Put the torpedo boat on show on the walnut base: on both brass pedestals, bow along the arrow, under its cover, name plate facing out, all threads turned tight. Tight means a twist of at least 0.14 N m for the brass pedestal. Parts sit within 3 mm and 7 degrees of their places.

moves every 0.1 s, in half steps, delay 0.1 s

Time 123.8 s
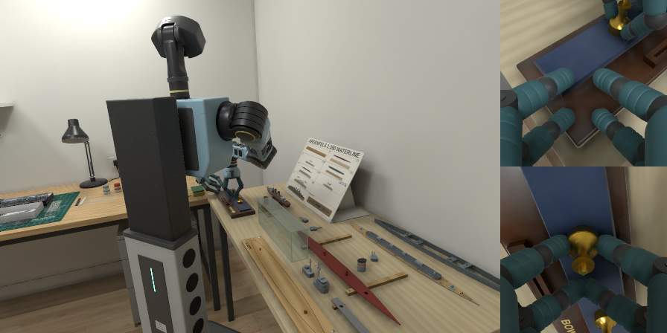C515 R470620585500599488600499490017t519483630i519516631m481505626r481495626e506559524 L449618607577557472466500406013t519515631i519485631m481485631r481515632e364569562

R481500507501648502500t500499500i500501500m500501500r500499500 Lr500500499
R487500505501606502500t501497500i500503500m500503500r500497500
R495500503501560502500t500495500i500505500m500504500r500495500
R498500501500522500500t500492500i500508500m500512502r500487502
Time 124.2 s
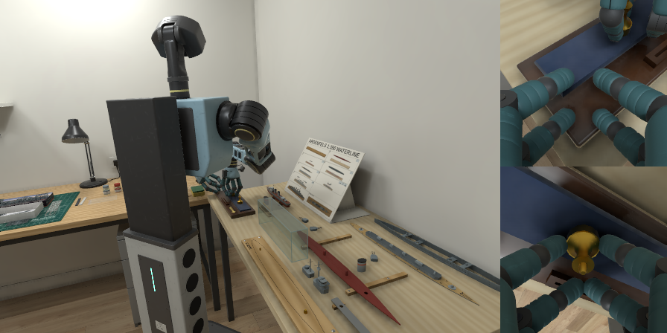C515 R467619586492599491572500430024t519479630i519519631m481508627r481492627e504562521 L449618608577557472466500406013t519515631i519485631m481485631r481515631e364569561

Ri500508500m500514503r500486503
Rt500498501i500508501m500513504r500487504 Lm500499500
Rm500509503r500491503 Lr500499500
R505500497500474500500i500504501
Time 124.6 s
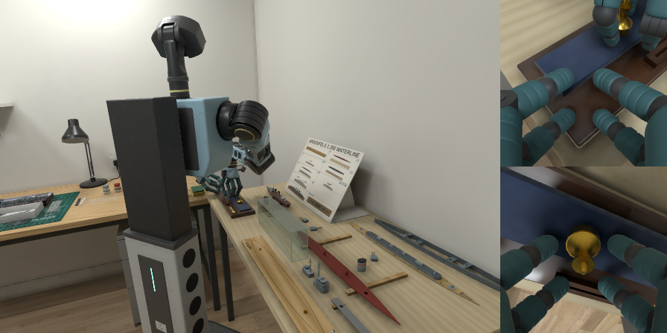C515 R467619586492599492570500428036t519474631i519527631m481522630r481478630e504562521 L449618607578557472466500406013t519515631i519485631m481485631r481515631e364569561

R511498493500430500500i500503500
R516498490498390501500m500502500e512476515
R518496491498366501500i500499500r500499500 Lr500500501
R521496494498358501500i500497500
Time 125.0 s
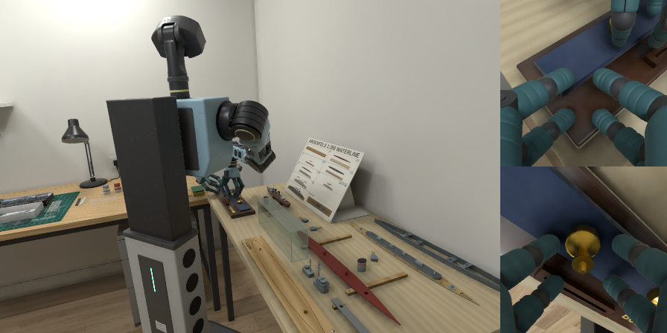C515 R468619585496599489592500461038t519475631i519529631m481525631r481475631e504561522 L449618607577557472466500406013t519515631i519485631m481485631r481515631e364569561

R521496501499356502500
R520498505501356502500
R520498507501354502500
R517498510500354500500i500499500e516478512
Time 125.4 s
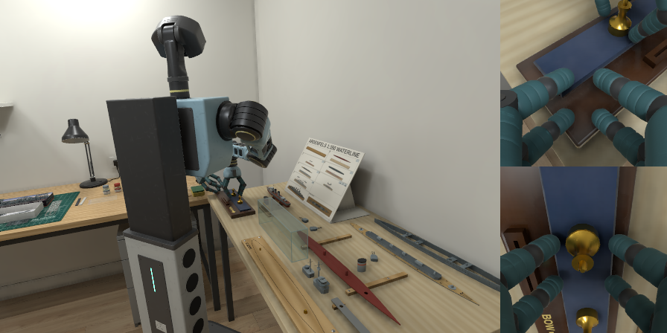C515 R472619585506599490586500551035t519475631i519526631m481525631r481475631e507556525 L449618607577557472466500406013t519515631i519485631m481485631r481515631e364569562

R514500513500354500500e516476512
R513500517500356500500
R509500518500356500500
R503498518498356501500
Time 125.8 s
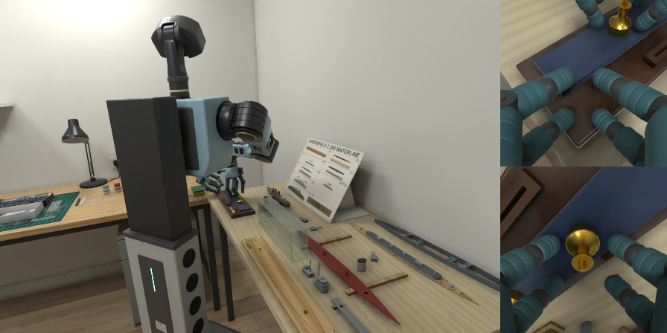C515 R474619588512599498521500598035t519475631i519526631m481525631r481475631e510553526 L449618607577557472466500406013t519515631i519485631m481485631r481515631e365569562

R499498519500356500500
R494500518500354500500
R492500517500354500500e520482505
R487500514500354500500
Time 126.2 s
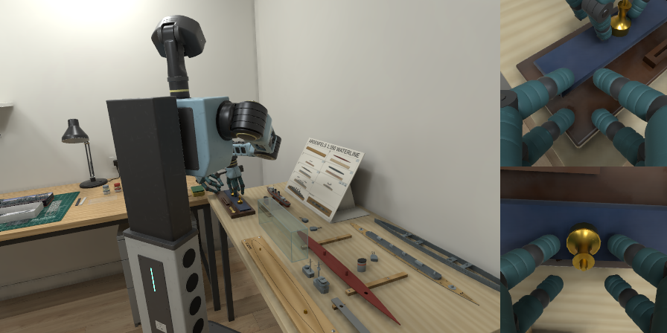C515 R474619592510599507442500581035t519475631i519526631m481526631r481475631e513551527 L449618607577557472466500406013t519515631i519485631m481485631r481515631e365569562

R485498512500356500500
R484500508500356500500
R480498503500356500500 Lm500500501r500501501
R479500499500354500500
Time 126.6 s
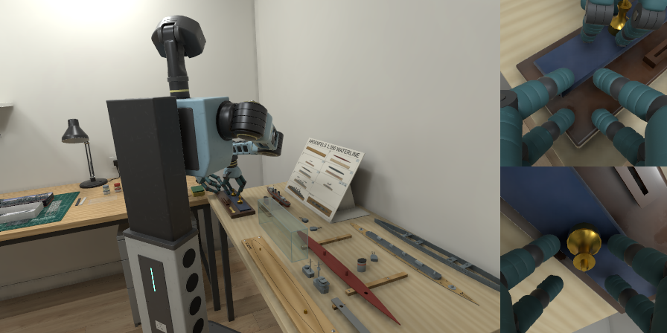C515 R471619593502599512401500512035t519475631i519526631m481526631r481475631e515549527 L449618607577557472466500406013t519515631i519485631m481485631r481515631e365569562

R480500495500354500500
R483500492500354500500e505486505
R484500488500356500500 Lr500501500
R488500485500356500500
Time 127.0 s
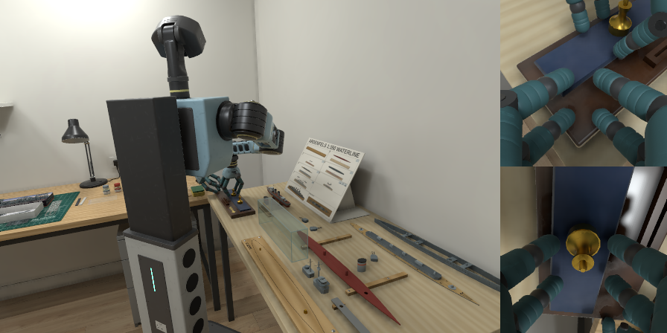C515 R467619592493599509424500435035t519475631i519526631m481526631r481475631e516547528 L449618607577557472466500406013t519515631i519485631m481485631r481515631e364569562

R489500480499356502500
R494500479500354500500
R498502478500354500500 Lm500499500
R501502481500378500500
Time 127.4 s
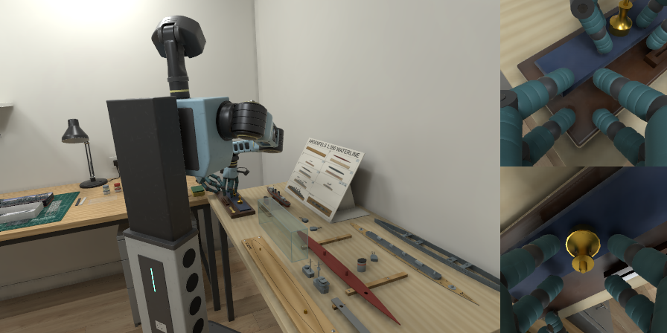C515 R466619589488599500497500400035t519475631i519526631m481526631r481475631e515546529 L449618608577557472466500406013t519515631i519485631m481485631r481515631e364569561

R501502487500424500500
hold
R501500498500490500500
hold
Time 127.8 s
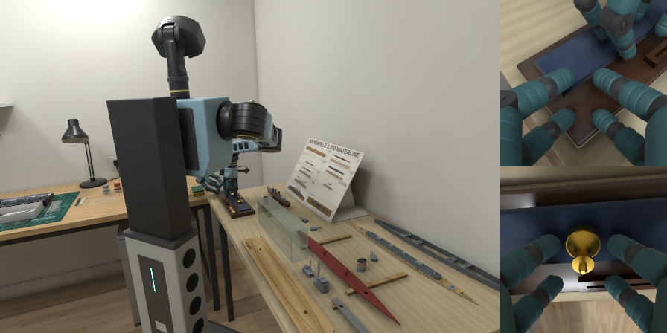C515 R466619588489599496529500404035t519475631i519526631m481526631r481475631e515546529 L449618607577557472466500406013t519515631i519485631m481485631r481515631e364569561

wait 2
Rt500506500i500494500m500494500r500506500
Rt500512500i500488500m500488500r500512500
Rt500512500i500488500m500488500r500512500 Lr500500501
Rt500505500i500494500m500494500r500506500
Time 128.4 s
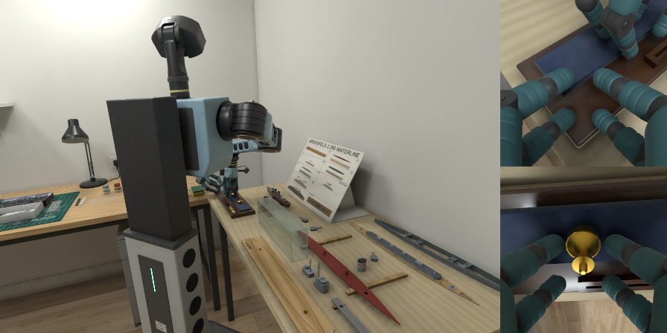C515 R466619588489599496530500405021t519482631i519519631m481519631r481482631e514546529 L449618607577557472466500406013t519515631i519485631m481485631r481515631e364569561

R499502498t500505497i500491496m500494497r500507497
Rt500512493i500480490m500486492r500515491
Rt500517491i500474486m500480488r500521488
Ri500475488m500484491r500516491
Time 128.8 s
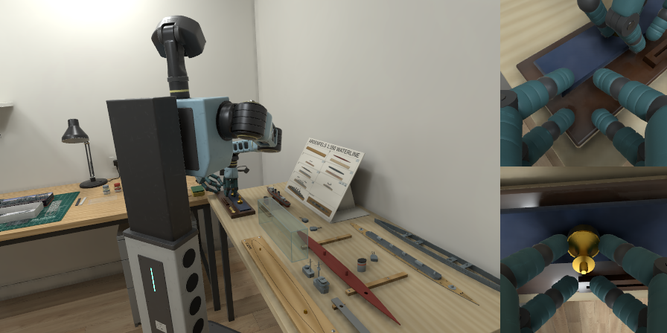C515 R466619588489599496530500405018t519483630i519517631m481507627r481494627e514546529 L449618607577557472466500406013t519515631i519485631m481485631r481515631e364569562

R500498500501508502500t499518493i500474488m500486494r500513494
R500498506501548502500m500487494e506496500
R499500513500594500500 Lr500501500
R503500518500632500500
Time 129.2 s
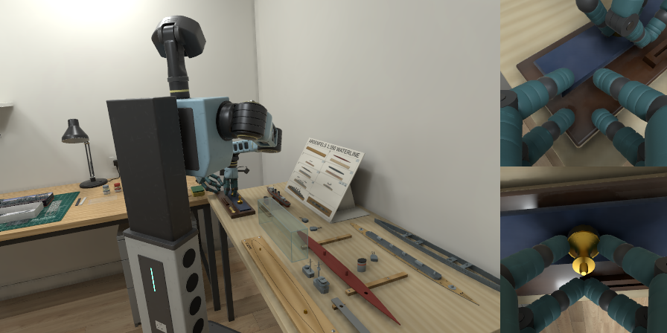C515 R466619588488599497517500401018t518483630i519517630m481506627r481495627e515546529 L449618607577557472466500406013t519515631i519485631m481485631r481515631e364569562

R505500519500648500500
R509500518502652501500
R512500515502652499500e505504497
R518500512500654500500
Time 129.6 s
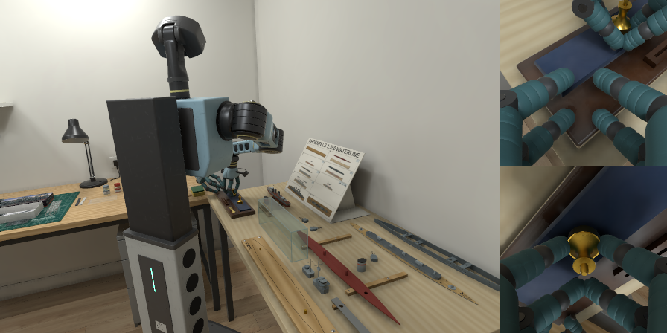C515 R466620591490599506448500414018t518483630i519517631m481506627r481495627e516547528 L449618607577557472466500406013t519515631i519485631m481485631r481515631e364569562

R519500510500654500500 Lr500501501
R522500505500654500500
R523500500502654499500
R522500496502654499500
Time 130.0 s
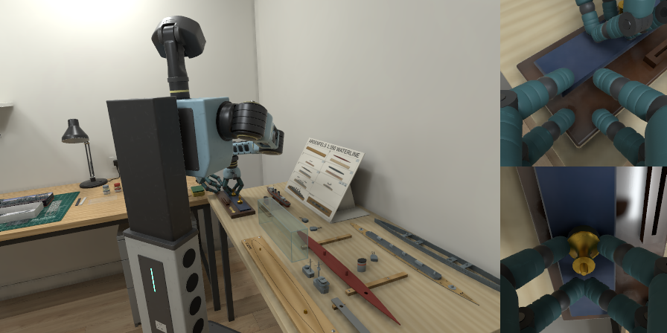C515 R470620593499599511400500495018t518483630i519517631m481506627r481495627e515549527 L449618607577557472466500406013t519515631i519485631m481485631r481515631e364569562

R520500491502654499500e485510500
R519500487502654499500t501518493i499473488r500513493e484508500
R516500483500654500500i499473488
R511500480500654500500i499473487
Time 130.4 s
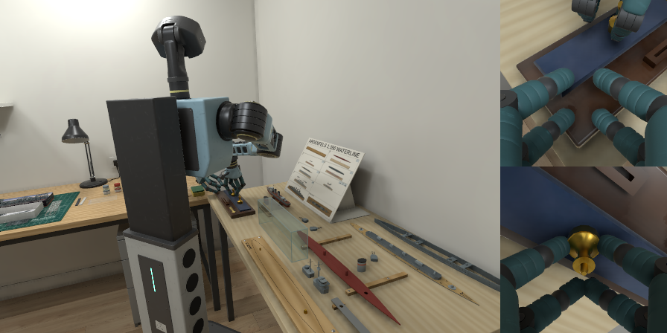C515 R473619592509599509433499574018t518483630i519517631m481506627r481495627e513551527 L449618607577557472466500406013t519515631i519485631m481485631r481515631e364569562

R509500479500654500500
R502500477499654498500
R498500478499654498500e478514495
R494500479499654498500i499474487e481512497
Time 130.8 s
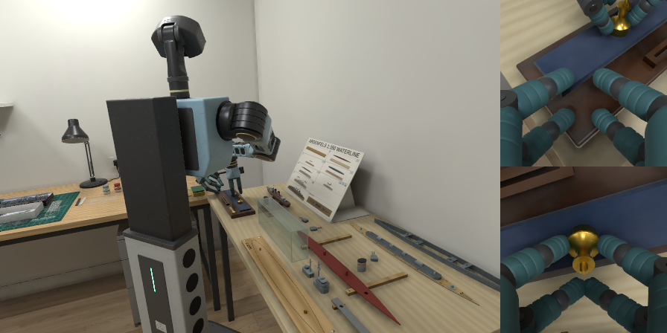C515 R474619588512599499514500599018t519483630i519517631m481506627r481495627e509554526 L449618607577557472466500406013t519515631i519485631m481485631r481515631e364569562

R491500480500654500500i499473487
R485500483500654500500i499474487 Lr500502501
R484500488500650500500i499473487
R485500491500632500500i499474487
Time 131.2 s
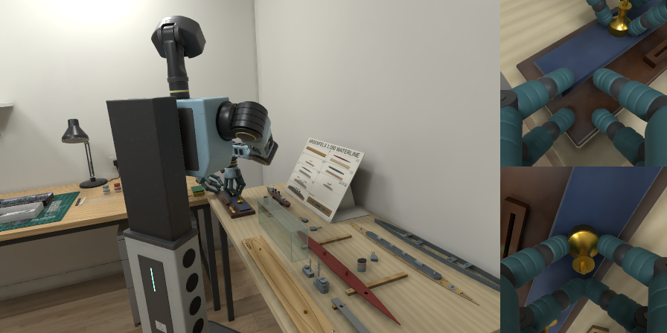C515 R472619585506599490585500553018t519483631i519517631m481506627r481495627e507557525 L449618607577557472466500406013t519515631i519485631m481485631r481515631e364569562

R486500495500610500500i499474487
R489500497500594500500i499474487e493510496
R489500499500584500500i499474488e495508495
R494500500500560500500i499474488
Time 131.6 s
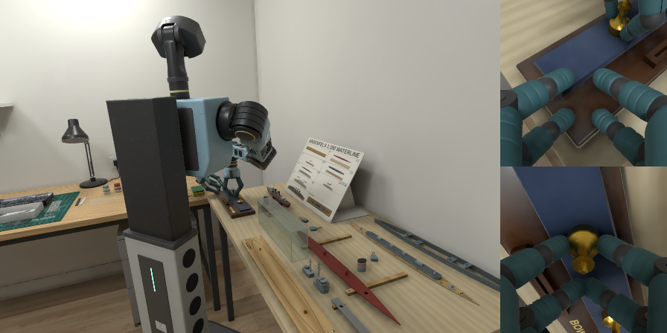C515 R470619585499599488600500492018t518483631i519517631m481506627r481495627e506559524 L449618607577557472466500406013t519515631i519485631m481485631r481515631e365569562

Ri498474488
Ri498474488
Ri498474488
Ri498474488
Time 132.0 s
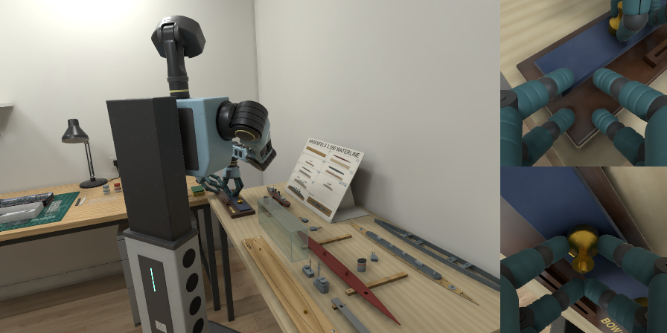C515 R469619585497599488596500473018t518483631i519517631m481506627r481495627e505560523 L449618607577557472466500406013t519515631i519485631m481485631r481515631e365569562

Ri498474488
R500500500500514500500i498474488
R496500501500536500500i498474488
R496500501500544500500i498474488
Ri498474487
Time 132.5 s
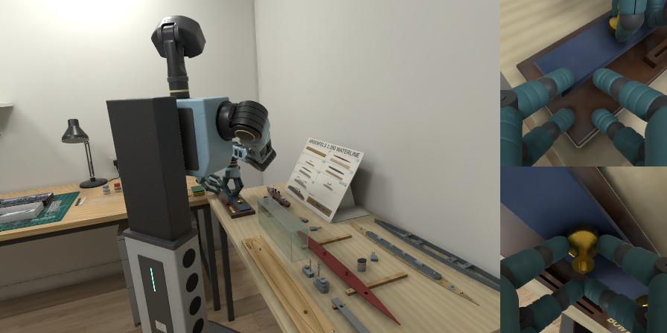C515 R468619585495599489592500460018t518483631i519517631m481506627r481495627e505560523 L449618607577557472466500406013t519515631i519485631m481485631r481515631e365569562

Ri498474487
R499500498500506500500i498474487
Ri497474487
Ri497474487
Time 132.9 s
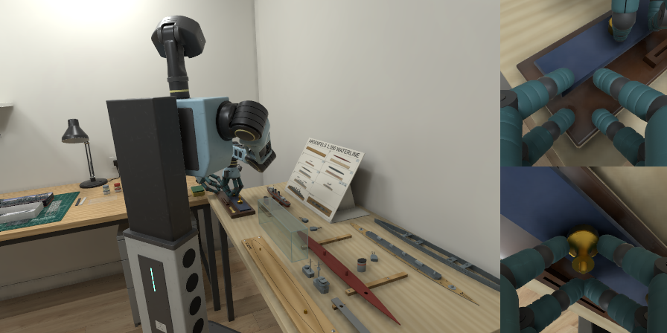C515 R468619585495599489589500454018t518483631i519517631m481506627r481495627e505561522 L449618607577557472466500406013t519515631i519485631m481485631r481515631e365569562

Rt501514495i498480491m500490495r500510495
Rt500505499i499493498m500496499r500503499
Rt500499500i500501500m500501500r500499500
Rt500497500i500503500m500503500r500497500 Lr500503501
Rt500495500i500505500m500505500r500495500
R502500499t501490500i500510500m500514502r500485502
Rt501489500i500511500m500515503r500484503
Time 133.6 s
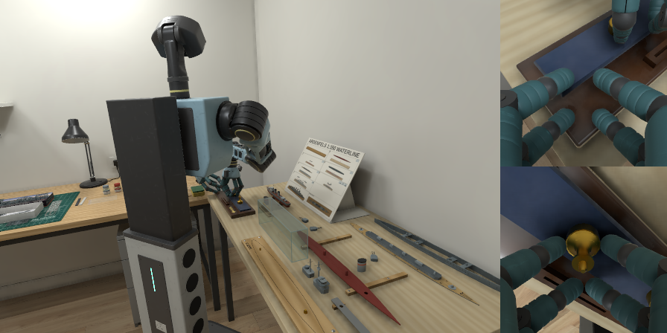C515 R468619585495599489589500453029t518477631i519523631m481512628r481488628e505561522 L449618607577557472466500406013t519515631i519485631m481485631r481515631e365569562

Rt501490500i500510500m500513503r500486503
Rt501494500i500504500m500509502r500491502
Rt500498500i500498500
Rt500502500
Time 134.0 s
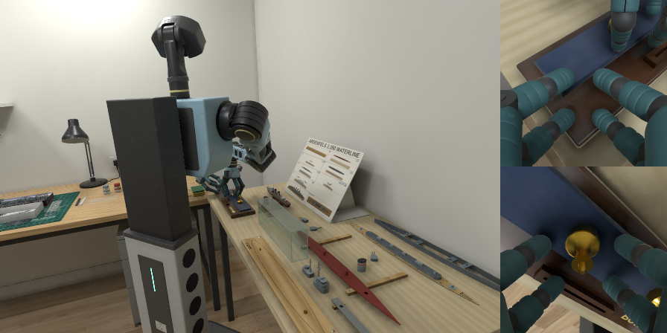C515 R468619585495599489588500453046t519468631i519531631m481525631r481475631e505561522 L449618607577557472466500406013t519515631i519485631m481485631r481515631e365569562

Rt500504500
Rt500504500r500499500
Rt500505499i500491498m500492498r500508498
Rt500511497i500480495m500482495r500518495
Rt500501500i500501500m500502500r500498500
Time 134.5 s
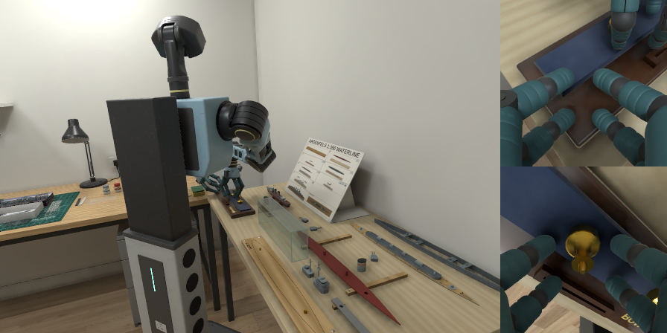C515 R468619585495599489588500453038t519472631i519527631m481525631r481475631e505561522 L449618607577557472466500406013t519515631i519485631m481485631r481515631e364569562

hold
Rt500495502i500510502r500489503
R499496498i500505501
R501474498m500502501
